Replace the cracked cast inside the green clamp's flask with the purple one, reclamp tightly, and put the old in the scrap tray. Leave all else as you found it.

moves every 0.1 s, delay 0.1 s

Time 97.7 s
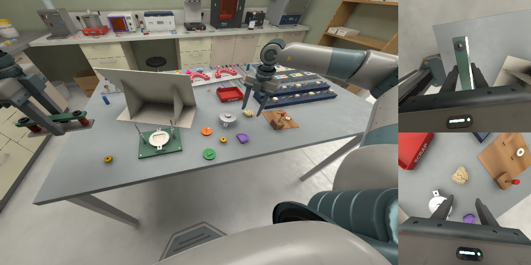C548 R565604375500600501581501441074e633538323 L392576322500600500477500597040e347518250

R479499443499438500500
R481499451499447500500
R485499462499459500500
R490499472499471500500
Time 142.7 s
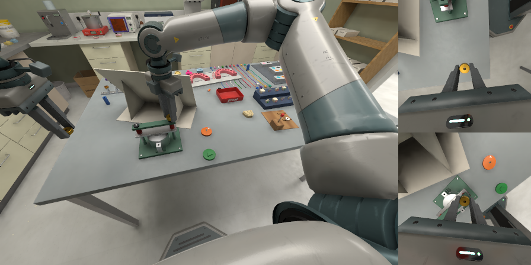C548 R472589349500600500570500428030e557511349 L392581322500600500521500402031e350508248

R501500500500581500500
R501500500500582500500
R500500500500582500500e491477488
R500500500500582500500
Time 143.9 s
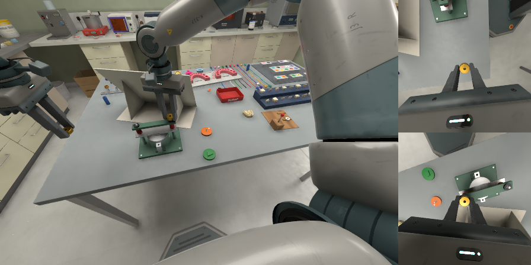C548 R472589349500600500405500532030e549486335 L392581322500600500521500402031e351508248

R501500500500569500500
R501500500500545500500
hold
hold
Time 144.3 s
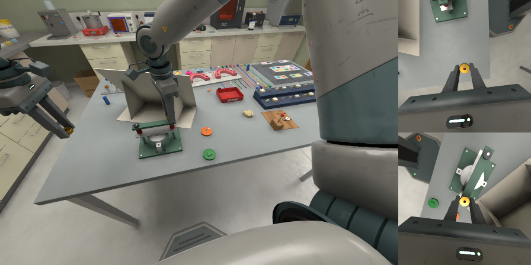C548 R472589349500600500454500589030e544479328 L392581322500600500521500402031e351508248

hold
hold
hold
R501499499
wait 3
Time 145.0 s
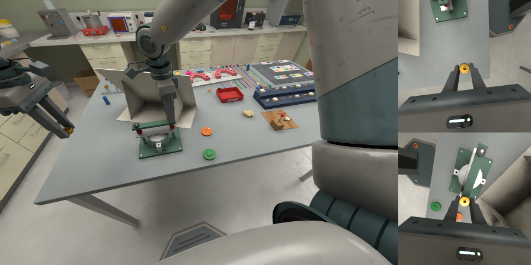C548 R472589349500600500461500592030e543478327 L392581322500600500521500402031e351508248

R501500499500475500510e511518518
R501500500500450500500e519531529
R501500500500430500500
R502499502500422500500
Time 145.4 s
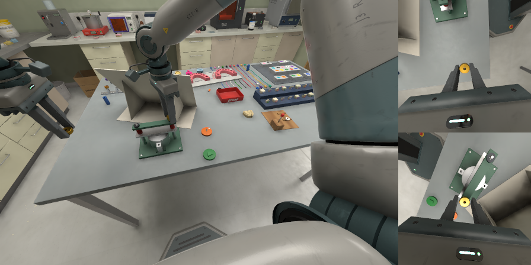C548 R472589349500600500435500576040e546481331 L392581322500600500521500402031e351508248

R502499500500420500500
R502499499500419500500
R501499499500418500500
R501499500500418500500e509530518
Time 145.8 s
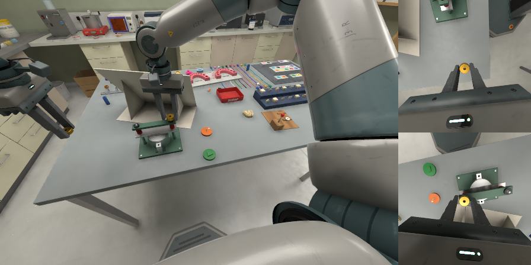C548 R472589349500600500400500499040e552492339 L392581322500600500521500402031e351508248

R501499500500418501500
R502499500500418501500
R502499499500418500500e506526513
R502499499500418500500
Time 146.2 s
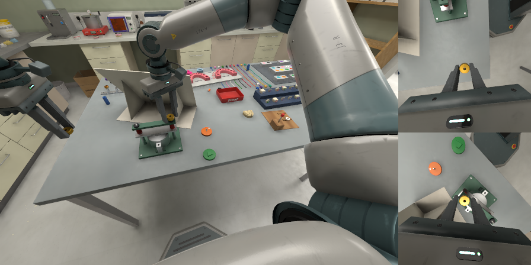C548 R472589349500600500438500421040e555501344 L392581322500600500521500402031e351508248

R501499499500418500500
R501499499500418500500e502523510
R501500500500419500500
R501499499500421500500
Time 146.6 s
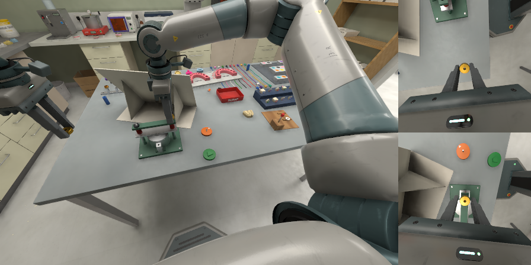C548 R472589349500600500523500403040e557509348 L392581322500600500521500402031e351508248

R501499499500422500500e501521508
R501499499500422500500
R502499499500422500500
R501499499500421500500e499518506
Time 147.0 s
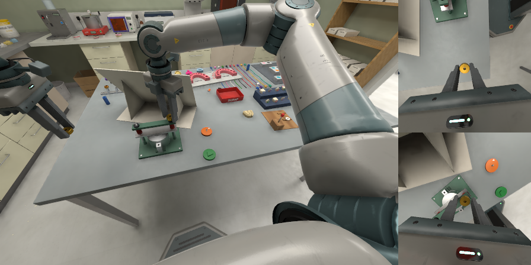C548 R472589349500600500589500454040e557515350 L392581322500600500521500402031e351508248

R501500499500422500500
R501499500500422500500
R502500499500422500500e498518505
R502499500500422500500
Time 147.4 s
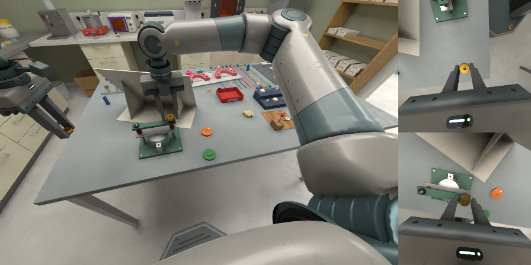C548 R472589349500600500593500536040e557521352 L392581322500600500521500402031e351508248

R502499499500447500500
R501499499500492500500
R501499499500535500482e499492498
R501499499500562500500
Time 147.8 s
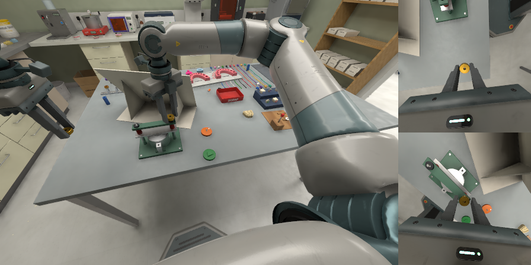C548 R472589349500600500567500574038e557525353 L392581322500600500521500402031e351508248

R501499499500573500500
R501499499500577500500e499484495
R501499499500578500500
R501499499500578500500
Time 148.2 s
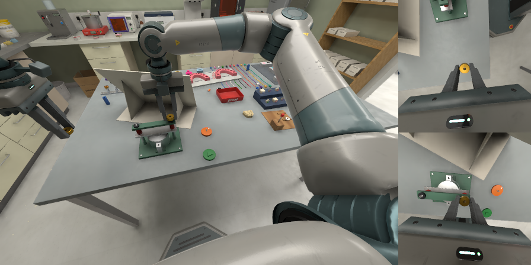C548 R472589349500600500600500506031e557520352 L392581322500600500521500402031e350508248

R501499499500578500500e497483494
R501499499500578500500
R500499499500579500500
R500499499500579500500e495481493
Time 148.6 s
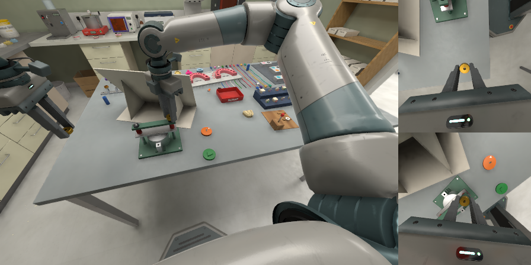C548 R472589349500600500570500429031e557514350 L392581322500600500521500402031e350508248

R500499499500579500500
R500499500500579500500
R500499500500580500500e494479491
R500499500500581500500
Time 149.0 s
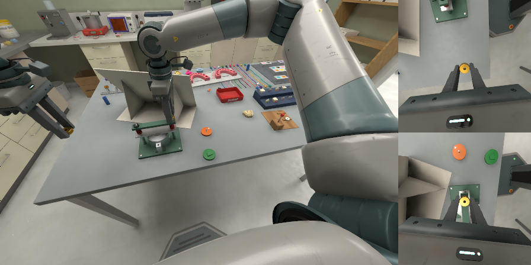C548 R472589349500600500492500400031e556508348 L392581322500600500521500402031e350508248

R500499500500582500500e492476488
R500499500500582500500
R500499500500583500500
R500499500501583500500e489473484
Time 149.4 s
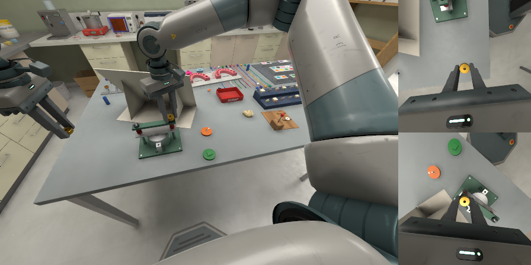C548 R472589349500600500417500444031e555500344 L392581322500600500521500402031e350508248

R500499501501583500500
R500499501501582500500
R501499501501582500500e484472480
R501499501501582500500
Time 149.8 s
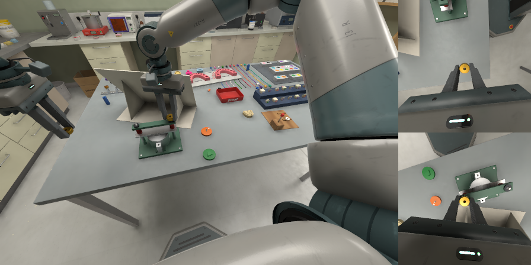C548 R472589349500600500405500530031e552492339 L392581322500600500521500402031e351508248

R501499501500580500500
R501499501500560500500
R501499501500536500500
hold
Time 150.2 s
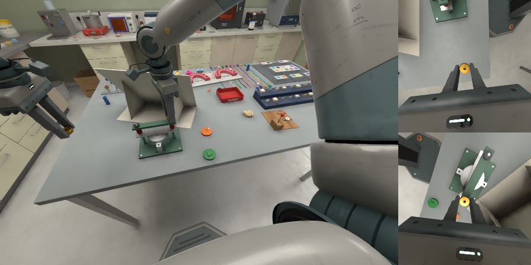C548 R472589349499600500454500589031e547483333 L392581322500600500521500402031e351508248

hold
hold
hold
R501499499
hold
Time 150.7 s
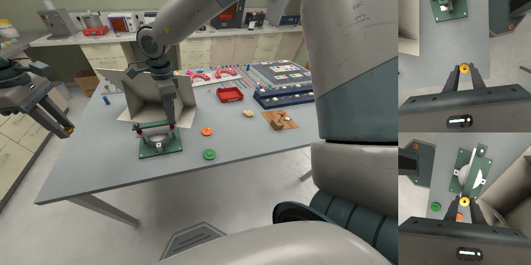C548 R472589349499600500462500592031e546482331 L392581322500600500521500402031e351508248

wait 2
R502499500500474500510
R501499500500450500509
R502499501500430500500
R502500500501422500500
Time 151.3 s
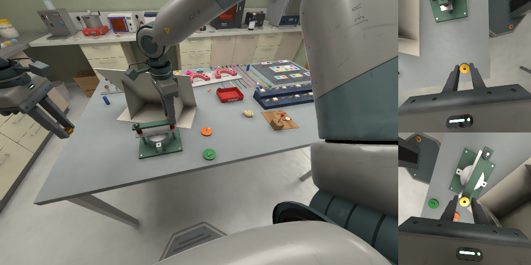C548 R472589349500600500443500582040e548484333 L392581322500600500521500402031e351508248

R502500500501419500500
R501499499501418500500e510529519
R501499499500418500500
R501499499500418500500
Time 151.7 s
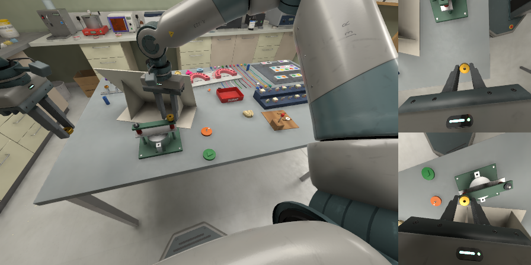C548 R472589349500600500401500510040e552493340 L392581322500600500521500402031e351508248

R501500500500418500500e507528516
R501500500500418500500
R502499500500418500500
R502499499500419500500e505526512
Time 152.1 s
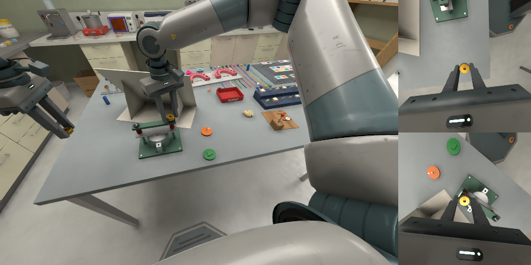C548 R472589349500600500430500429040e555502345 L392581322500600500521500402031e351508248

R502499499500419500500
R501499499500420500500e502522509
R501499499500421500500
R501499500500422500500
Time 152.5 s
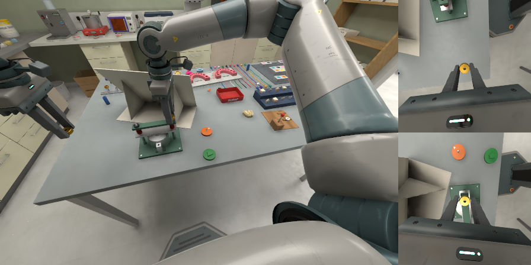C548 R472589349500600500511500401040e557509348 L392581322500600500521500402031e351508248

R501500499500422500500e501521508
R501500499500422500500
R501500499500422500500
R502499499500422500500e499519506
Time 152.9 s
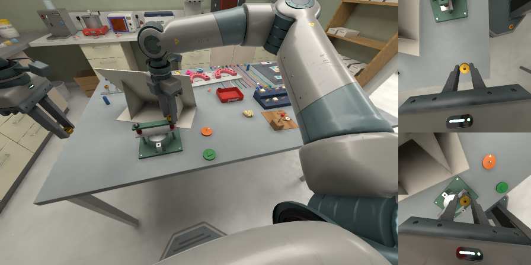C548 R472589349500600500582500443040e557516351 L392581322500600500521500402031e351508248

R501499500500422500500
R502499500500422500500
R501500499500422500500e498516504
R502499499500422500500
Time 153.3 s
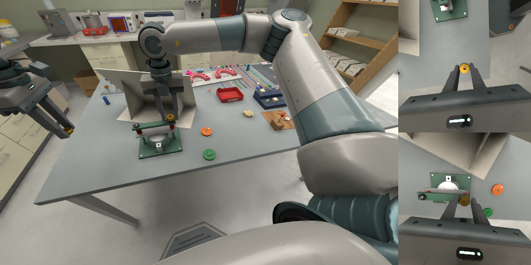C548 R472589349500600500597500524040e558521352 L392581322500600500521500402031e351508248

R501499499500443500500
R501499499500488500500
R501499499500531500483
R501499499500560500500e499488497
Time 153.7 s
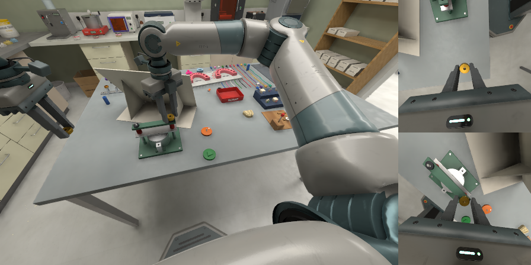C548 R472589349500600500564500577040e557525353 L392581322500600500521500402031e351508248

R501499499500572500500
R501499499500576500500
R501499499500578500500e498483495
R501499499500578500500
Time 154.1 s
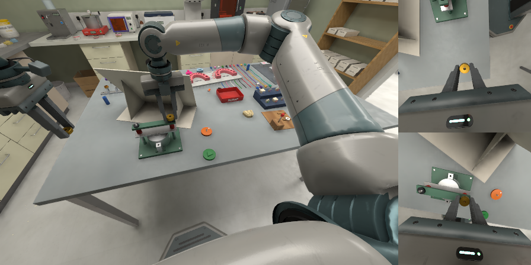C548 R472589349500600500598500519031e557521352 L392581322500600500521500402031e351508248

R501499499500578500500
R501499499500578500500
R500499499500579500500e496482494
R500499499500579500500
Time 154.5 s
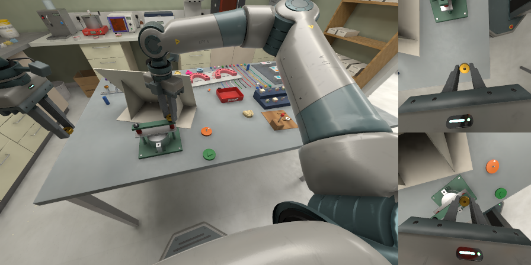C548 R472589349500600500579500438031e557515351 L392581322500600500521500402031e350508248

R500499499500579500500
R500499499500579500500e495480492
R500499500500580500500
R500499500500581500500e493478490
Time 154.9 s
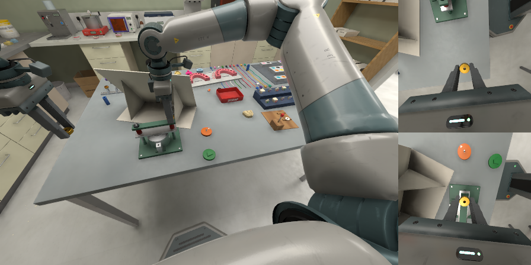C548 R472590349500600500505500400031e557509348 L392581322500600500521500402031e350508248

R500499500500582500500
R500499500500582500500e492476488
R500499501500583500500
R500499501500583500500
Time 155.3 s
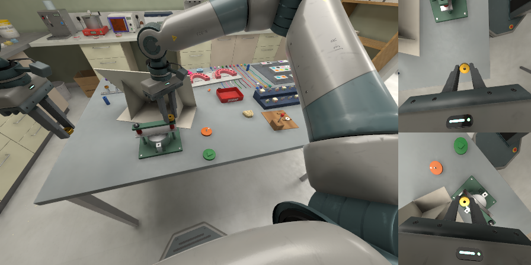C548 R472590349500600500426500433031e555502345 L392581322500600500521500402031e350508248

R500499501501583500500e489474484
R500499501501582500500
R500499501501582500500
R501499501501582500500e483471478
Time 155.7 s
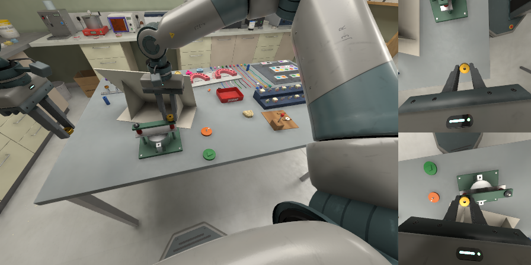C548 R472590349500600499401500517031e552494340 L392581322500600500521500402031e350508248

R501499501501581499500
R501499501501562499500
R501499501501538499500
hold
